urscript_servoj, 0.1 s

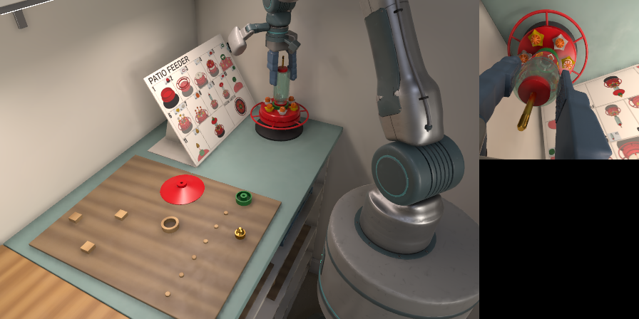R joints 38 29 90 1 62 -2, 489 -348 188, -1 3 -100, 60 80 2, 53. Torso joints 180. Base. Camera 64 645 694, 39 -69 -61, -88 -48 -1
servoj([0.6572, 0.5009, 1.5697, 0.0180, 1.0889, -0.0262])
rq_move(105)
set_torso([0.180])
set_base([0.000, 0.000, 0.0000])

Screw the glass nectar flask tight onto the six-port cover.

servoj([0.6545, 0.5221, 1.5304, -0.0005, 1.0960, 0.4304])
rq_move(133)
